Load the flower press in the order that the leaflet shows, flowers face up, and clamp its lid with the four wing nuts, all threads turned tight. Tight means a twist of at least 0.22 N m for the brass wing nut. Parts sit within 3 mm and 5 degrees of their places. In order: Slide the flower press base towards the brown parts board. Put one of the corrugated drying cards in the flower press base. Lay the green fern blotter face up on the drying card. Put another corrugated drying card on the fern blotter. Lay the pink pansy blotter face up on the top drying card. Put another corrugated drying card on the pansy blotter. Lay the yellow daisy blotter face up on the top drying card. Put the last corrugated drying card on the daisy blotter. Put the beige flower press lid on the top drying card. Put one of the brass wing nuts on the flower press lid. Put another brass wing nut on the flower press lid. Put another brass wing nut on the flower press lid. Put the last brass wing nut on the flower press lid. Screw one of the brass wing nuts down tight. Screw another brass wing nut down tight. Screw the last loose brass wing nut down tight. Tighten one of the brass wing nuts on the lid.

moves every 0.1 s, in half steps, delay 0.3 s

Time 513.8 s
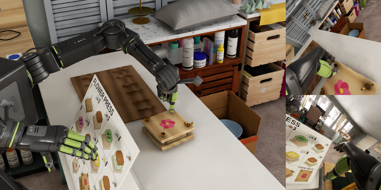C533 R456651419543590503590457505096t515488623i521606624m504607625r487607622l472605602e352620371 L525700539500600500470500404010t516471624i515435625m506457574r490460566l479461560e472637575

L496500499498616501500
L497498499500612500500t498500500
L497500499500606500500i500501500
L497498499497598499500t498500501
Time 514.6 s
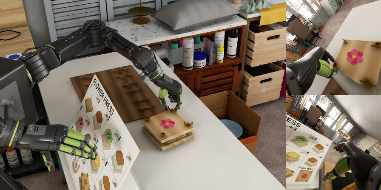C533 R456651419543590503590457505096t515488623i521606624m504607625r487607622l472605602e352620371 L525700539500600500405500531011t514471625i515434626m506457574r490460566l479461560e450649604

L500498500500580500500
L498498501500582500500i501503499
L498498501502586499500
L498498501502592499500
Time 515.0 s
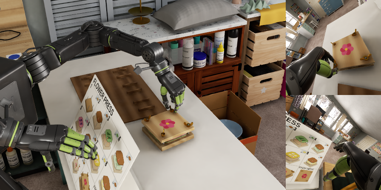C533 R456651419543590503590457505096t515488623i521606624m504607625r487607622l472605602e352620371 L525700539500600500445499583010t515471624i515435626m506457574r490460566l479461560e451649604

L498498501500604500500
L496494499500570500500
L496488499500484500500
L494480502500420500500
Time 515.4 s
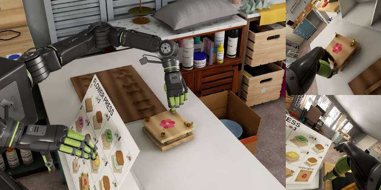C533 R456651419543590503590457505096t515488623i521606624m504607625r487607622l472605602e352620371 L525700539500600500511500599010t515471624i515435625m506457574r490460566l479461560e461648594

L494476500499404498500
L497476497499408498500
L500484494499412498500i499500500
L500492494499416498500i499499500
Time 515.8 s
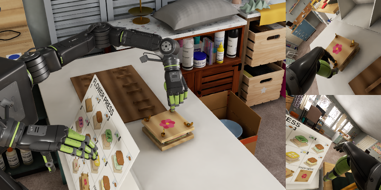C533 R456651420543590503590457505096t515488623i521606624m504607625r487607622l472605602e352620371 L524697540499600501460499592009t515471624i516437625m506457574r490460566l479461560e455649600

L496496495499416498500
L497496497499416498500i500499500
L499496496499414498500
L499498496500408500500e528482476
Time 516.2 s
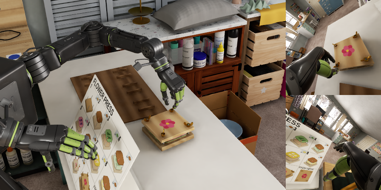C533 R456651419543590503590457505096t515488623i521606624m504607625r487607622l472605602e352620371 L525696539499600501418499557009t515471624i515436625m506457574r490460566l479461560e449650605

L499498498500400500500
L502496499502394499500
L501496497502390499500e566466427
L501496497502386499500e565458417
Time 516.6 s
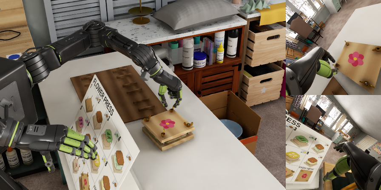C533 R456651419543590503590457505096t515488623i521606624m504607625r487607622l472605602e352620371 L525695539500600500400500492010t515471624i515436625m506457574r490460566l479461560e454647600

L500496500502386499500
L501496502503386501500
L498498501501386502500e546480411
L497498499500412500500
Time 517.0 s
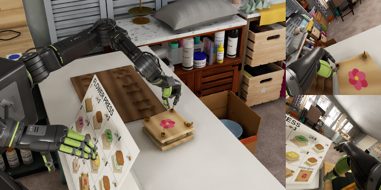C533 R456651419543590503590457505096t515488623i521606624m504607625r487607622l472605602e352620371 L525695539501600499438500421010t515471624i515436625m506457574r490460566l479461560e467640584

L498494501502458499500
L496498501
hold
L498498501500500500500
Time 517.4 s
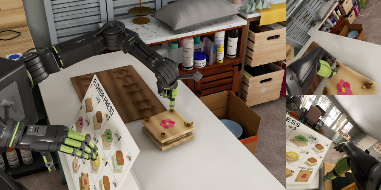C533 R456651419543590503590457505096t515488623i521606624m504607625r487607622l472605602e352620371 L525695539501600500494500400010t515471624i515436625m506457574r490460566l479461560e474638571

hold
hold
hold
hold
L498514501
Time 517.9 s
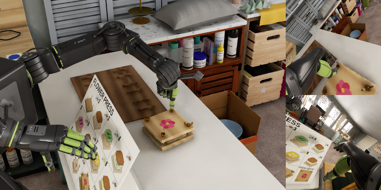C533 R456651419543590503590457505096t515488623i521606624m504607625r487607622l472605602e352620371 L525695539500600500494500400010t515471624i515436625m506457574r490460566l479461560e474638571

L498528501498508501500e501504502
L496524501499546503500e487500530
L496508501498588501500e470498561
L496500499500608500500e457506580
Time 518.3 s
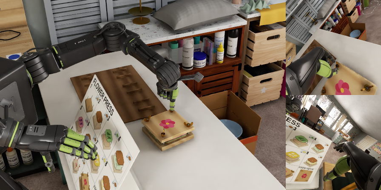C533 R456651419543590503590457505096t515488623i521606624m504607625r487607622l472605602e352620371 L525699539500600500488500401010t515471624i515436625m506457574r490460566l479461560e474639571

L496500499500612500500
L496500499498612501500i500500501
L497500499498610501500t498500500
L497498499497606499500
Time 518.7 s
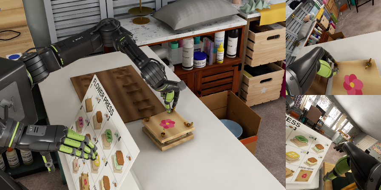C533 R456651419543590503590457505096t515488623i521606624m504607625r487607622l472605602e352620371 L525700539499600500428500431010t516471624i515435625m506457574r490460566l479461560e466640586

L497498499497604499500
L497498499497596499500i500502499
L498498501499586498500
L498498501499580498500t501500500i500503499
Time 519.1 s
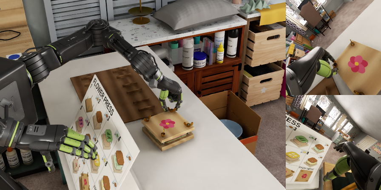C533 R456651419543590503590457505096t515488623i521606624m504607625r487607622l472605602e352620371 L525700539499600500400499503011t514472624i515434626m506457574r490460566l479461560e453648602

L498498501500580500500
L498498501500580500500e506492494
Re501506497 L498498501500580500500i500503499
L500498500499582498500
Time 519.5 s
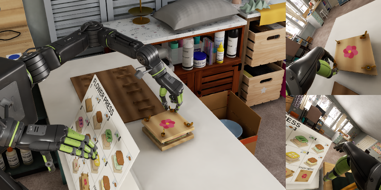C533 R456651419543590503590457505096t515488623i521606624m504607625r487607622l472605602e352620371 L525700540499600500421499561011t515472624i515434626m506457574r490460566l479461560e449650605

L498498501500586500500
L498496501500594500500i500503499
L497496499500602500500
L497492499500552500500t499499500
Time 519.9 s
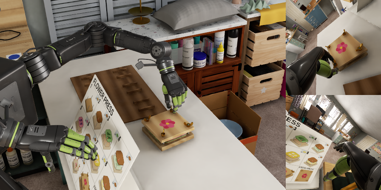C533 R456651419543590503590457505096t515488623i521606624m504607625r487607622l472605602e352621370 L525700540500600500470500595011t515472624i515435625m506457574r490460566l479461560e455649600

L496484499500466500500
L494478500499414498500i500502500
L493476498499404498500i500500501
L497480497499408498500i500498501
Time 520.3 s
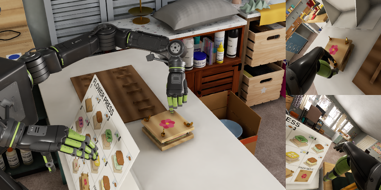C533 R457651419542590503590457505096t515488623i521606624m504607625r487607622l472605602e352621370 L525699539499600500499500600010t515472625i515437625m506457574r490460566l479461560e460648595

L500488494499414498500
L498494494498418501500
L499496496498418501500
L499496498500416500500
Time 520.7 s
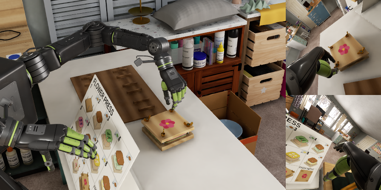C533 R456651419543590503590457505096t515488623i521606624m504607625r487607622l472605602e352621370 L525696540500600501436499577009t515471625i515436626m506457574r490460566l479461560e450650604

L499496498502412499500
L499498496502406499500e531476473
L499498496502398499500
L502496499502392499500
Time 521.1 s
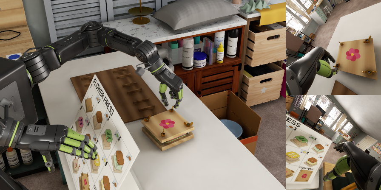C533 R456651419543590503590457505096t515488623i521606624m504607625r487607622l472605602e352621370 L525696539499600500403499525010t515471625i515436626m506457574r490460566l479461560e450650604

L500498500501388502500
L500498500503388501500e565468417
L500498500503386501500
L500496500502386499500e552478411
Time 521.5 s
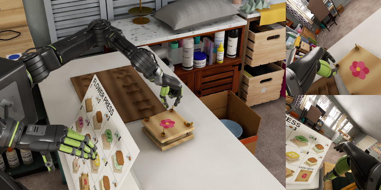C533 R456651419543590503590457505096t515488623i521606624m504607625r487607622l472605602e352621370 L525695539500600499414499449010t515471625i515436626m506457574r490460566l479461560e462644593

L498498501503388501500e544480411
L498496501503420501500
L496496499501464502500
hold
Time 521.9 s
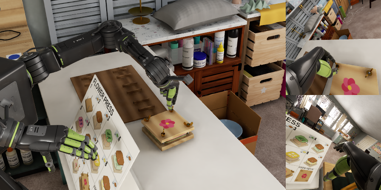C533 R456651419543590503590457505096t515488623i521606624m504607625r487607622l472605602e352621370 L525696539501600500480500402010t515471624i515436626m506457574r490460566l479461560e473639574

L496498501500500500500
L498498501
L500498500
hold
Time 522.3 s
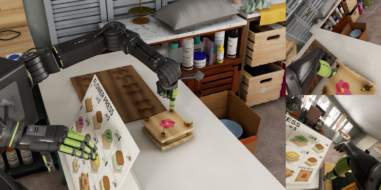C533 R456651419543590503590457505096t515488623i521606624m504607625r487607622l472605602e352621370 L525695539500600500495500400010t515471624i515436626m506457574r490460566l479461560e474639571

hold
hold
L496498501500486500500e501486489
L496502501499474498500
L498512501499482498500e505492484
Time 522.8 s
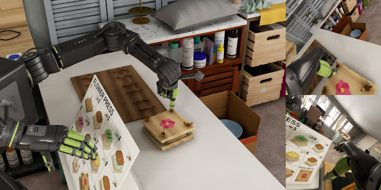C533 R456651419543590503590457505096t515488623i521606624m504607625r487607622l472605602e352621370 L525696539500600500495500400010t515471624i515436626m506457574r490460566l479461560e474639571

L498524501500502500500e503502495
L498518501500546500500e490502527
L496510501501592502500
L496500499500614500500
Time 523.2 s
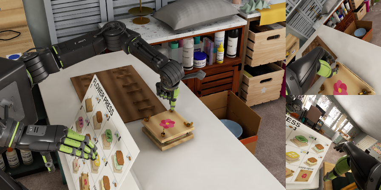C533 R456651419543590503590457505096t515488623i521606624m504607625r487607622l472605602e352621370 L525698539500600500506500400010t515471624i515436626m506457574r490460566l479461560e475637568

L496500499500616500500
L496500499498616501500
L496500499498616501500
L497500499500612500500
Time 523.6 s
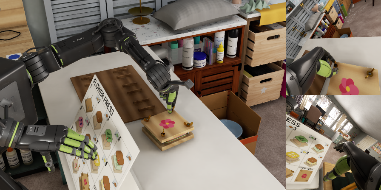C533 R456651419543590503590457505096t515488623i521606624m504607625r487607622l472605602e352621370 L525700539500600500435500424010t516471625i515435626m506457574r490460566l479461560e467639584

L497500499499608498500i499502499
L497498499497598499500
L498498501497588499500i500502499
L498498501498584501500
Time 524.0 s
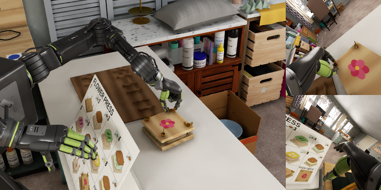C533 R456651419543590503590457505096t515488623i521606624m504607625r487607622l472605602e352621370 L525700539499600501401500487010t515471625i515434626m506457574r490460566l479461560e454647601

L498498501500582500500
L498496501499578498500
L498498501499578498500i500502500
L499496503500582500500
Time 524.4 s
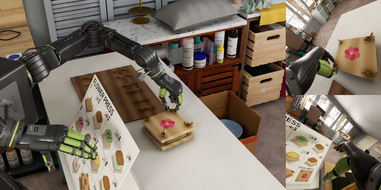C533 R456651419543590503590457505096t515488623i521606624m504607625r487607622l472605602e352621370 L525700539499600500418499557010t515471625i515435625m506457574r490460566l479461560e449650605

L501496502502584499500i500503500
L500496500502590499500e549506458
L498498501500602500500i500503499
L497496499500578500500
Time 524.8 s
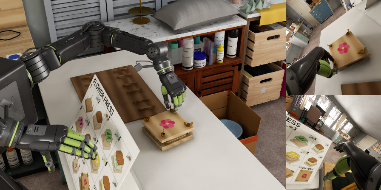C533 R456651419543590503590457505096t515488623i521606624m504607625r487607622l472605602e352621370 L525700540500600500457500590010t515471625i515434626m506457574r490460566l479461560e454649601

L497488497500496500500
L496482499500426500500
L494476502499404498500i500500501
L496476499499406498500i500499501
